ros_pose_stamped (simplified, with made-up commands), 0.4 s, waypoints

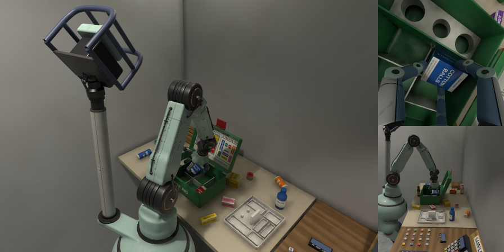R 385 50 68, 12 33 -93, 94 -34 0, 63, tips 0 -38 146, 34 20 146, -35 20 147. Base. Camera -546 -413 962, 76 40 -51, 46 -89 -1
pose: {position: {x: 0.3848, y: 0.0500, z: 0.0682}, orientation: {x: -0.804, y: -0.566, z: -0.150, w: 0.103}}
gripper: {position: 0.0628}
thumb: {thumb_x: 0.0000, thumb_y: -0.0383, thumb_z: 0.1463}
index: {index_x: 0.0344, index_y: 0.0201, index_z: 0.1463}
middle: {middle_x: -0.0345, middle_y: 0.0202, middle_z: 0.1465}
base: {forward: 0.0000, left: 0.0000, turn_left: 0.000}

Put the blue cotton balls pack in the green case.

pose: {position: {x: 0.3848, y: 0.0496, z: 0.0668}, orientation: {x: -0.804, y: -0.566, z: -0.151, w: 0.102}}
gripper: {position: 0.0626}
thumb: {thumb_x: 0.0000, thumb_y: -0.0394, thumb_z: 0.1463}
index: {index_x: 0.0355, index_y: 0.0211, index_z: 0.1463}
middle: {middle_x: -0.0356, middle_y: 0.0213, middle_z: 0.1466}
base: {forward: 0.0001, left: 0.0002, turn_left: 0.000}
